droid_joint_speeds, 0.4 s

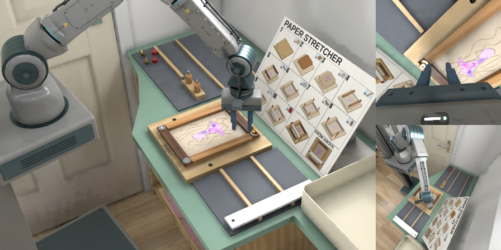R joints 18 54 -24 90 29 42 78, 530 -323 62, 0 0 -100, -73 69 0, 34. Torso joints 577. Base. Camera -224 -1227 1065, 41 65 -64, 81 -58 -7

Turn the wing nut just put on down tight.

[-0.03, 0.02, -0.01, -0.04, -0.01, 0.02, 0.04, 0.69, 0.000, 0.000, 0.000, 0.002]
